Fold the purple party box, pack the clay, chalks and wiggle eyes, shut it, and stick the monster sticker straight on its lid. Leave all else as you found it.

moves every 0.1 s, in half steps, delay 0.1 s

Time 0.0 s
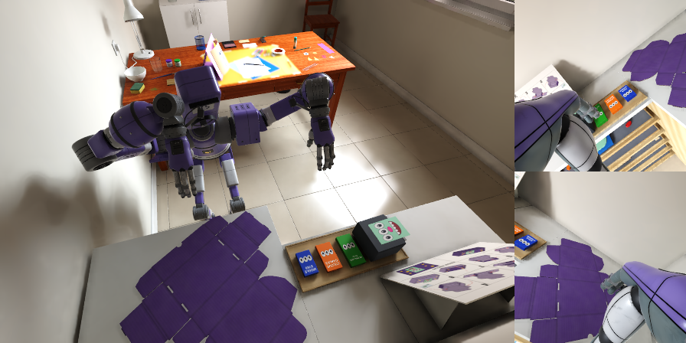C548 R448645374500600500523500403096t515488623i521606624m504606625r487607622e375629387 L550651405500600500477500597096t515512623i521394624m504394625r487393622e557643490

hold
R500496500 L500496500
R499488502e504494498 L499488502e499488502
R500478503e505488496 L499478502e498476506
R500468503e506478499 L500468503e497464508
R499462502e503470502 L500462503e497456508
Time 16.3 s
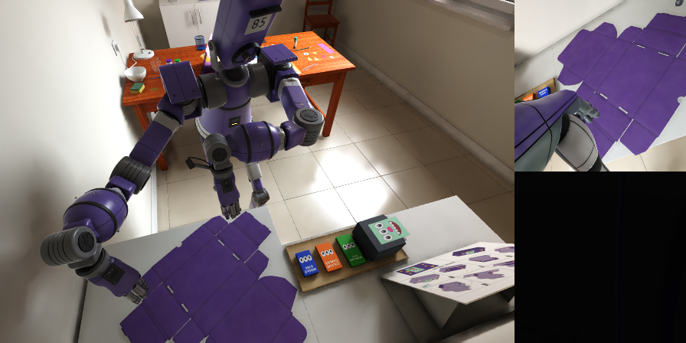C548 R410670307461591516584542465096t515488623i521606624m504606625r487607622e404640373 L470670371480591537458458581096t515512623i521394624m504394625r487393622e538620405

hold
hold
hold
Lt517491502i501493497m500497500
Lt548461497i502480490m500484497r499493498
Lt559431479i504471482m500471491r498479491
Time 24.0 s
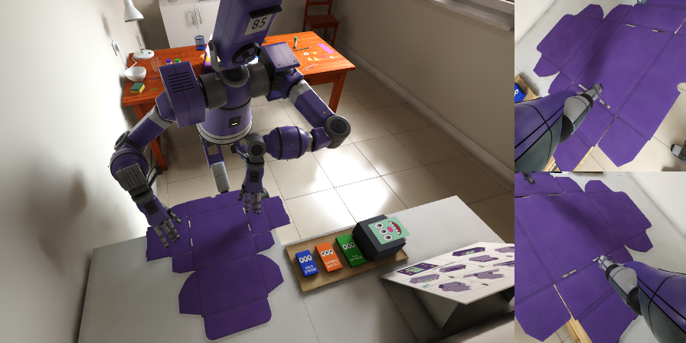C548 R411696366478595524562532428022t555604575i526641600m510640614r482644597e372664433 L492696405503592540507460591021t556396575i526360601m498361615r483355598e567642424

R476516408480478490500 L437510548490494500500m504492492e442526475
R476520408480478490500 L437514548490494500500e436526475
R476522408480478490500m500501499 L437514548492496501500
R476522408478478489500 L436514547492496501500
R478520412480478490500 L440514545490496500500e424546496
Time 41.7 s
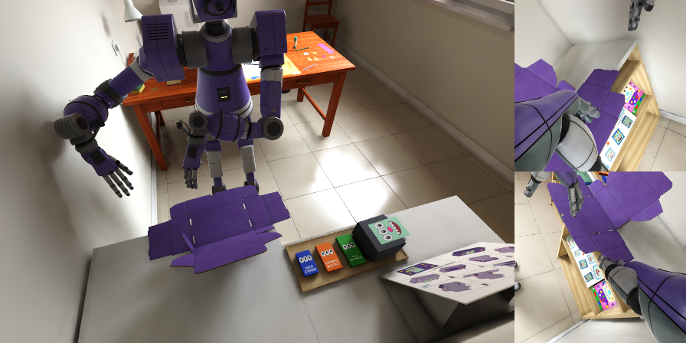C548 R364673402476595520572531439030t555604574i527644597m504653602r482644597e350632477 L436687415502600508522492597096t515512623i521394624m504393625r488393621e512657452

hold
hold
R521510495500492497500 L529502467499520502500
R540518492496486495500 L559504437498540503500e587470472
R550520489496484495500 L576504424498546503500e601460470
R548520488496484495500 L574502426498546503500e592456476
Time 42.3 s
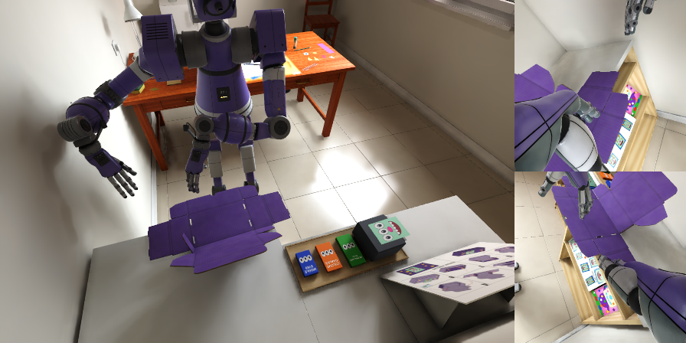C548 R368675402477596518576529442030t555604574i527644597m504653602r482644597e350633476 L442687409502600507537492593096t515512623i521394624m504393625r488393621e521654448

R545520489496482495500 L570502425498544503500
R546520492496482492500 L572500422495546504500
R546520492496484492500 L572502426496546505500
R547520490496484495500 L573502424498544503500
R547520490496484495500 L574502423498544503500
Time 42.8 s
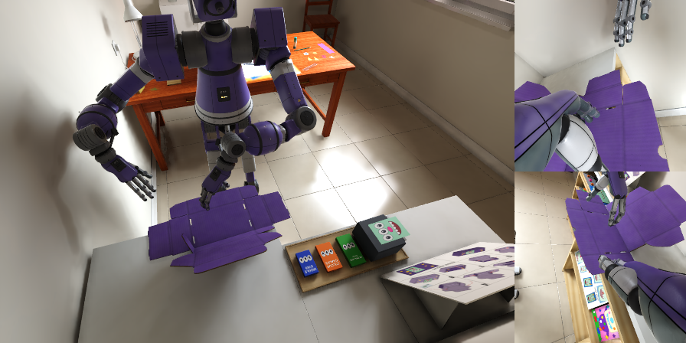C548 R381681399480597512586523455030t555604574i527644597m504653602r482644597e352636472 L461688389502600504573496568096t515512623i521394624m504393625r488393621e542641442

R545520493496484492500 L569502426496542505500
R540528507496484492500 L559508437495536504500
R531536525496488492500 L543518455496528502500
R518548550497490490500 L523530475499518502500
R507554568495492489500 L509538492
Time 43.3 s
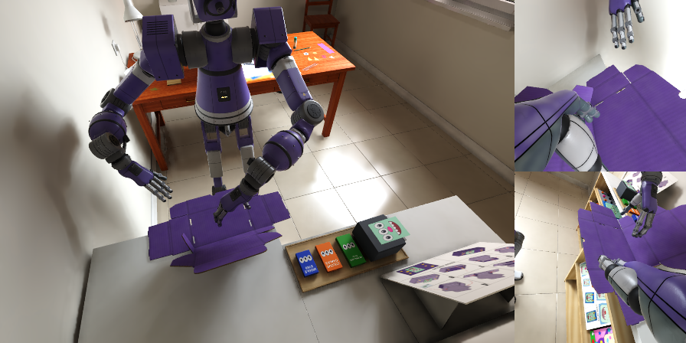C548 R393688399484599506593517467030t555604574i527644597m504653602r482644597e355640471 L478691370500600500592500538096t515512623i521394624m504393625r488393621e544633436

R510554567497492488500 L503540500498502499500
R519552559497490488500 L502534501
R530546540497488488500 L500528500
R539544528498486486500 L498524499
R541542522498486486500e527524510 L498520499
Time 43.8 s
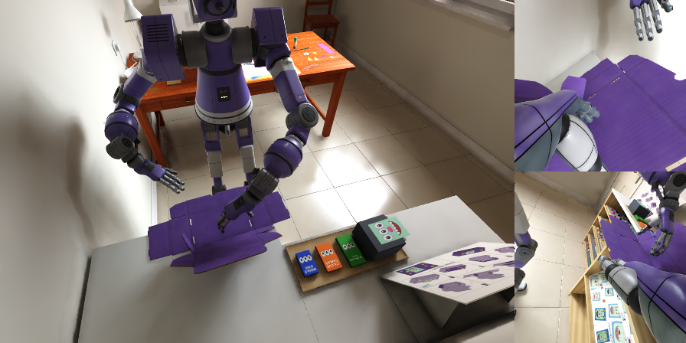C548 R398703415496600501597505476030t555604574i527644597m504653602r482644597e360644487 L480700369500600500594500535096t515512623i521394624m504393625r488393621e540636437

R543538519498488486500 L500518500
R546538519497488488500 L500520500
R543538516497490490500 L499522502501500498500
R541536512499494494500 L500522500501500496500
R540532510500498497500 L500524500501500496500
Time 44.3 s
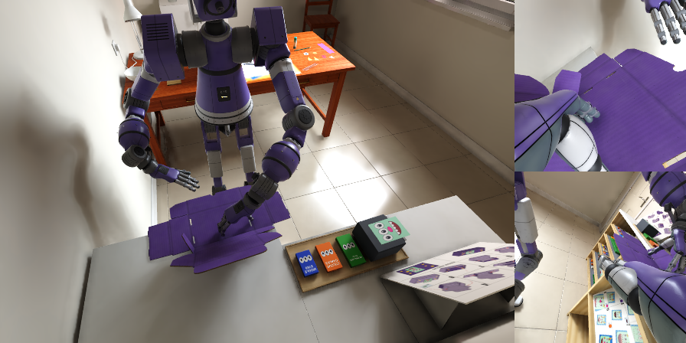C548 R411714421507600499599492488030t555604574i527644597m504653602r482644597e366650489 L479706369500600500594500535096t515512623i521394624m504393625r488393621e537638437

R540532510 L502530501502500494500m500500501
R537530507 L502538504505500494500
R522516501 L502540504506500492500m498498503
R507504498 L504538505m498498503
Lm497498503
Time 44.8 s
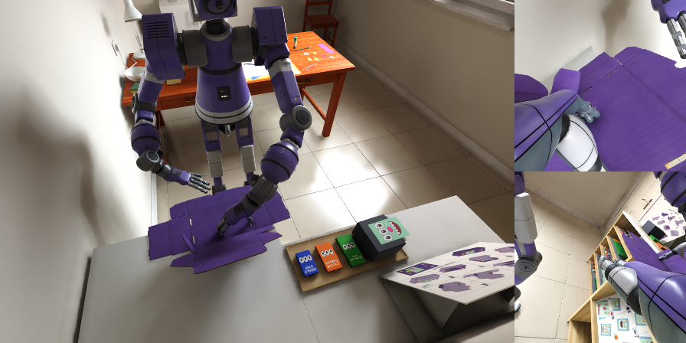C548 R420721423508600499599491489030t555604574i527644597m504653602r482644597e372654489 L479707368499600498594502535096t515513623i521394624m506396623r488393621e535639437

Lm497497503
Lt501498501m497497504
Lm497496504
Lt501497501m496495504
R500498490 Lm496493503
hold
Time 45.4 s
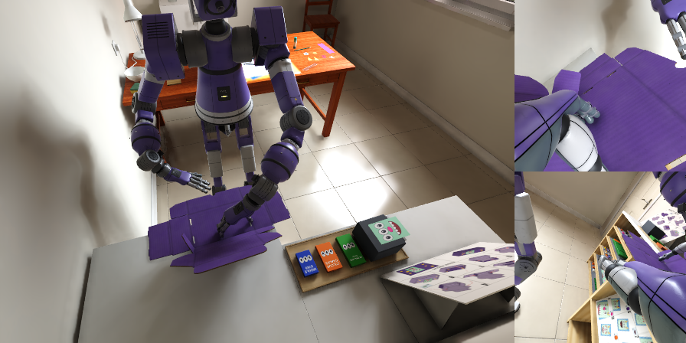C548 R420721423509600499599491489030t555604574i527644597m504653602r482644597e372654490 L479707368498600498594503535096t515513623i521394624m505397625r488393621e535639437

Lt500497501m495492503
hold
Lm495491502
R502500491
R512500474 Lm494491501
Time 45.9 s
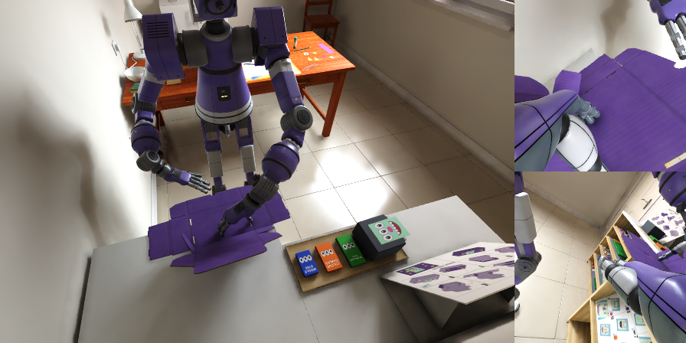C548 R420721423509600499599491489030t555604574i527644597m504653602r482644597e372654489 L479707369497600497594503534096t515512623i521394624m505396626r488393621e535639437

R522498457 Lm494490500
R524496451
R522494457 Lm494489500
R517482463500500500500r498500501 L502540504m494490500
R516468467r496502498 Lt502500500
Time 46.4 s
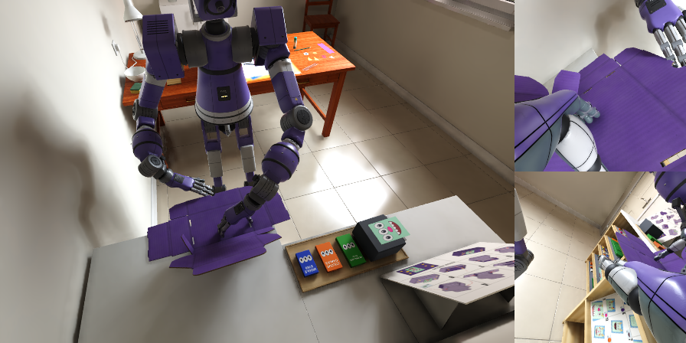C548 R425720414508600499599492490030t555604574i527644597m504653602r489640601e375657481 L479707368498600497594503535096t513510623i521394624m502393626r487393621e535639437

R512458474r492504496 Lt504501500m497493500
R509452474r488505495e498500486 Lt505501500m498495500
R510452465r486508492e501504478 Lt506502500m499496500
R514458458r485509491 Lt507502500
R514468453r485508491 Lm502498501
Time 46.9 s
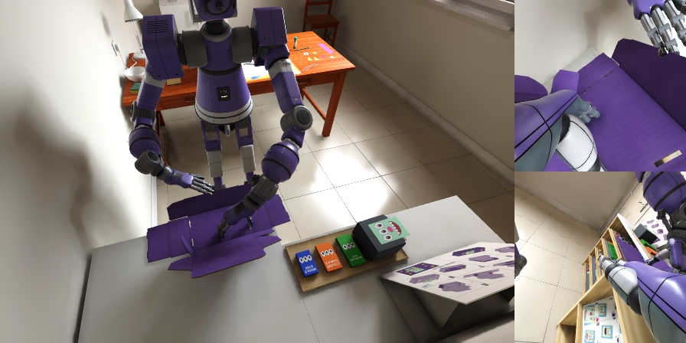C548 R428709409509600498599491491030t555604574i527644597m504653602r488640602e374657477 L479707368499600497594502535096t512511623i521394624m499390625r487393621e536639437

R514476451r489507491 Lt507502500m501499501
R515486449r491505492 Lm501499501
R515496446r492505493 Lt506503499m502500501
R516506447 Lm502501502
R516514447 Lt506502499m503501502
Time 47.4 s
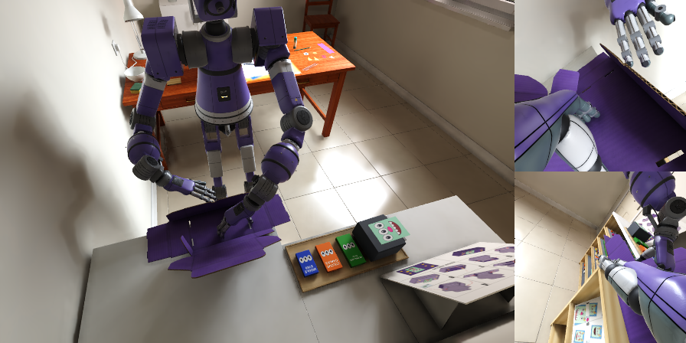C548 R432705397508600499599492490030t555604574i527644597m504653602r481647595e377658465 L479707368499600497594502535096t515512623i521394624m501390624r487393621e535639437

R514524453r494502496 Lm503502503
R509524467r495501498 Lm504503503
R494502508r496500499 Lt504500500
R478478546 Lt504499500m505504503
R464474563502506504500r498499501e461488566 Lt504498501m505505504
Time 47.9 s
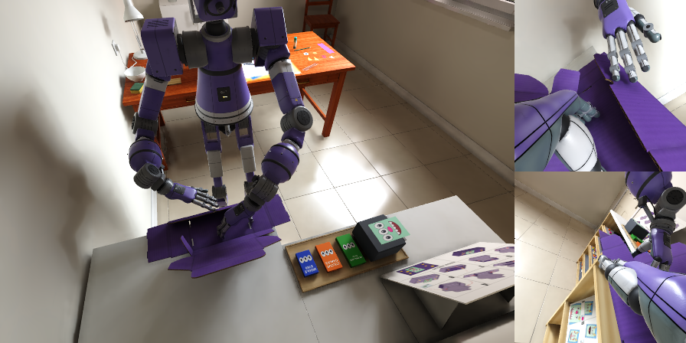C548 R433707393509600499599491490030t555604574i527644597m504653602r478650590e381659459 L479707367499600497593502536096t518514622i521394624m502390624r487393621e535639437

R450480565502508507500r499497504e460482572 Lt504497501m505506504
R438488564503510510500r499496505e456476574 Lt502495502m505507504
R431494556505512511500r503496505
R423492540507516515500r505497504 Lt501494501m504508503
R417490521506520519500 Lt501494501m504509504
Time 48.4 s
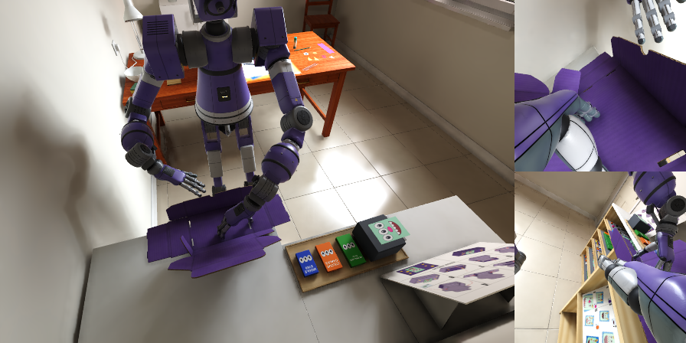C548 R417702410501600500598499481030t555604574i527644597m504653602r479646596e369653478 L479707367499600497593502536096t518513623i521394624m503390625r487393621e535639437

R414490502508522523500 Lt500494501
R408490490509524524500 Lt499495501m505510504
R407490484509526524500e478478496 Lt499497500m505511503
R413490483508524523500e483482493 Lm505512503
R451494489505514514500 Lt498497500
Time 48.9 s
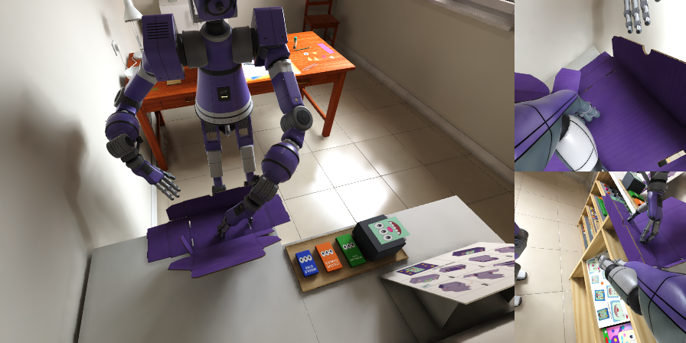C548 R392699410480598509589522460030t555604574i527644597m504653602r482645597e360645483 L479707367499600497593502536096t518511623i521394624m503390625r487393621e535639437

R486500495 Lt498496501m505513504
hold
Lt497495501m505513504
Lm505513504
Lm505514504
R500502500
Lt497496501
Lm505515504
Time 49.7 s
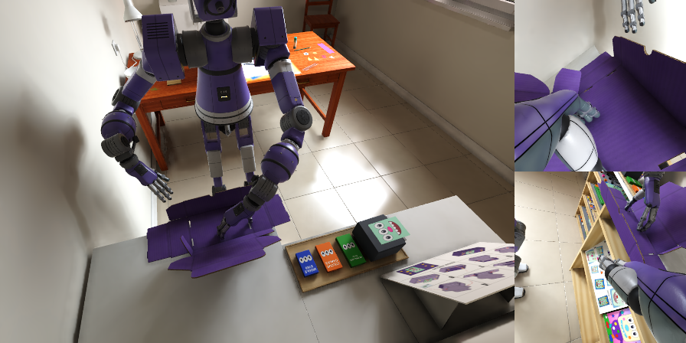C548 R388698410477597511587525457030t555604574i527644597m504653602r482645597e359644482 L479707367499600497593502537096t516511623i521394624m504391625r487393621e535639437

Lt497496501m505515503
Lm505515503
R501502498502500501500 Lm505515503
Lt497495501m505515503
hold
Lm505515503
Lm506516503
Lt497496500
R500502497
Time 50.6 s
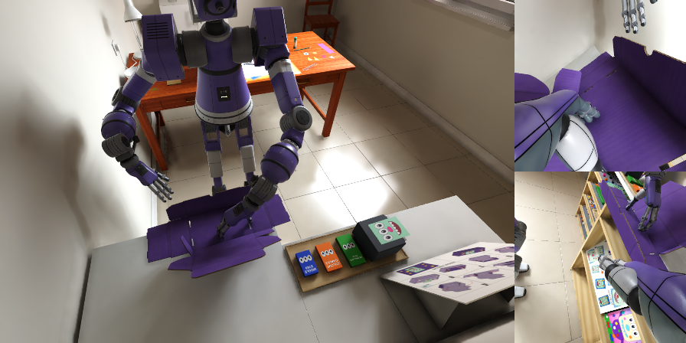C548 R388699410477597511586526457030t555604574i527644597m504653602r482645597e359644482 L478707367499600497593502537096t515511623i521394624m504393625r487393621e535639437

R516498485504500505500
R541494468508500513500 Lt498496501m505516504
R546488454508502516500
R539482447506502512500 Lt499497501m505516504
R531480444502500507500
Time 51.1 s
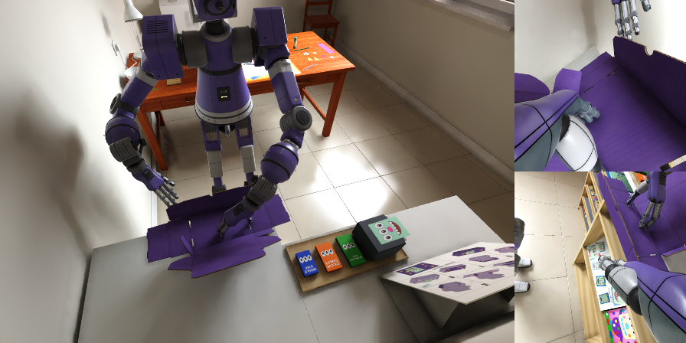C548 R395696403468593516583536458030t555604574i527644597m504653602r482645597e361646471 L478707367499600497593502537096t514510623i521394624m504393625r487393621e535639437

R525480439 Lt499497501
R524478441500500500500 Lm506517503
R528476439502500501500e533508435 Lt500497501
R535478446504502505500e539508437
R542482456502504507500e540506442 Lt500498500
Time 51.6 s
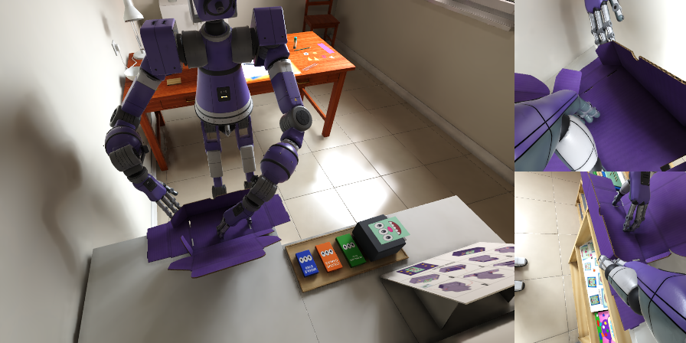C548 R403690387464592518582540459029t555604574i527644597m505651604r482644598e367648452 L478707367499600497593502537096t514510623i521394624m504394625r487393621e535639437

R550488472504506508500m499503496
R560498492504508508500m500503496 Lt500498500m505516503
R563504512504510508500i502506494m500501499
R557506527506512509500i502504496
R517500517502506501500i502502497
